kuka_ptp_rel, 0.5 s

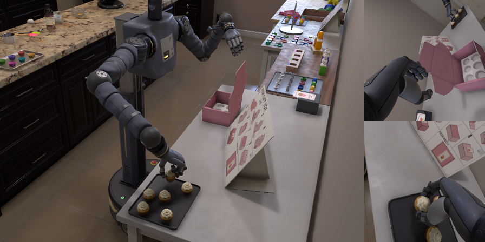R joints 77 85 -98 71 129 -61 -77, 434 -573 58, -9 -6 -99, 67 74 -10, 38, tips 15 20 124, 24 73 125, 6 73 125, -10 41 62, -22 40 56. L joints 11 43 25 139 90 -85 -31, 399 236 277, 47 -20 -86, -32 87 -38, 32, tips 15 -23 124, 21 -70 125, 4 -71 125, -12 -71 121, -28 -73 109. Torso joints 740. Base. Camera 928 -1557 964, -36 78 -52, 90 43 3

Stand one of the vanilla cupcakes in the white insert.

R: PTP_REL {A1 3.68, A2 5.44, A3 5.95, A4 19.70, A5 -11.16, A6 -0.87, A7 19.74}
R: GRIP(34.7)
L: PTP_REL {A1 0.11, A2 0.04, A3 -0.19, A4 -0.03, A5 -0.09, A6 0.05, A7 0.07}
L: GRIP(32.3)
